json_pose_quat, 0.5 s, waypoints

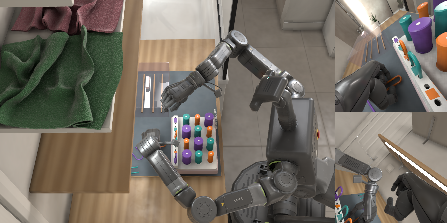R 585 87 1078, 44 43 -79, 44 66 61, 8, tips 17 30 106, 18 63 107, 6 43 74, -10 40 66, -21 39 59. L 626 127 855, -6 -2 -100, -30 96 0, 9, tips 17 -29 106, 18 -62 108, 7 -44 70, -10 -40 62, -21 -39 56. Base. Camera 345 879 2328, 16 -53 -83, -97 -24 -3
{"right": {"position": [0.585, 0.087, 1.078], "rotation": [0.150, 0.294, 0.899, 0.289], "gripper": 0.008, "thumb": [0.017, 0.030, 0.106], "index": [0.018, 0.063, 0.107], "middle": [0.006, 0.043, 0.074], "ring": [-0.010, 0.040, 0.066], "little": [-0.021, 0.039, 0.059]}, "left": {"position": [0.626, 0.127, 0.855], "rotation": [0.033, 0.150, -0.988, 0.007], "gripper": 0.009, "thumb": [0.017, -0.029, 0.106], "index": [0.018, -0.062, 0.108], "middle": [0.007, -0.044, 0.070], "ring": [-0.010, -0.040, 0.062], "little": [-0.021, -0.039, 0.056]}, "base": [0.000, 0.000, 0.000]}

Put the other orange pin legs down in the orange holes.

{"right": {"position": [0.600, 0.142, 1.080], "rotation": [0.177, 0.248, 0.888, 0.345], "gripper": 0.006, "thumb": [0.018, 0.032, 0.106], "index": [0.018, 0.062, 0.107], "middle": [0.006, 0.043, 0.075]}, "left": {"position": [0.625, 0.134, 0.909], "rotation": [0.104, 0.194, -0.974, 0.058], "gripper": 0.000, "thumb": [0.018, -0.034, 0.105], "index": [0.019, -0.055, 0.105], "middle": [0.007, -0.044, 0.065], "ring": [-0.010, -0.041, 0.058], "little": [-0.020, -0.040, 0.053]}}
